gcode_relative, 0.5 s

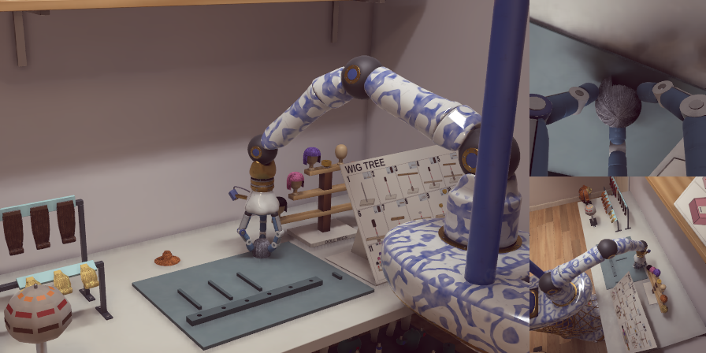R 611 142 43, 0 0 -100, -16 -99 0, 42, tips 0 -29 147, 25 15 147, -24 14 147. Base. Camera -736 1090 747, 78 -55 -30, -58 -82 1

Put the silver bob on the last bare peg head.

G91 G1 X0.8 Y0.1 Z39.0 A0.0 B0.0 C0.0 S26.8
M100 (middle) -0.6 0.6 0.2
